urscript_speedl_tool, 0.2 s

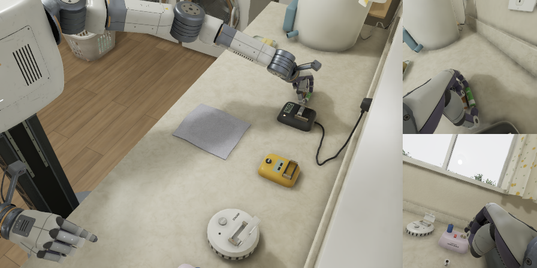R -217 629 306, 76 65 0, 58 -69 -43, 0, tips 21 44 80, 17 48 125, 6 44 75, -10 40 66, -23 38 60. L 386 793 927, 36 91 -22, -50 -1 -86, 36, tips 15 -12 113, 15 -82 114, 6 -44 74, -10 -40 66, -22 -39 59. Base. Camera 803, 0 73 68, 100 0 0

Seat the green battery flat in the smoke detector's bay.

speedl(in_tool([0.000, 0.000, 0.000, 0.00, 0.00, 0.00]), a=5) # right
rq_move(255) # right
set_thumb([0.000, 0.000, 0.000]) # right
set_index([0.000, 0.000, 0.000]) # right
set_middle([0.000, 0.000, 0.000]) # right
set_ring([0.000, 0.000, 0.000]) # right
set_little([0.000, 0.000, 0.000]) # right
speedl(in_tool([0.000, 0.000, 0.000, 0.00, 0.00, 0.00]), a=5) # left
rq_move(177) # left
set_thumb([0.000, -0.024, -0.032]) # left
set_index([0.005, 0.020, -0.030]) # left
set_middle([0.000, 0.000, 0.000]) # left
set_ring([0.000, 0.000, 0.000]) # left
set_little([0.000, 0.000, 0.000]) # left
set_base([0.000, 0.000, 0.00])
